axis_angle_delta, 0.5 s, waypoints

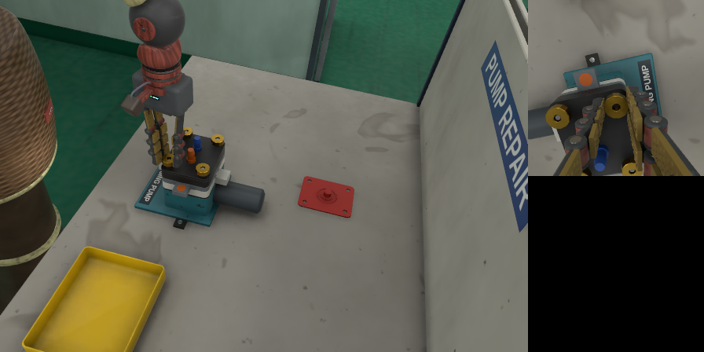R 479 -216 153, 0 0 -100, -85 53 0, 25. Camera 524 -852 737, 16 69 -71, 99 -13 10

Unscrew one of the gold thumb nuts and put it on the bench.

position: -0.2 -0.1 0.3; rotation: 0.00 0.00 1.00 64.3; gripper: 1.4
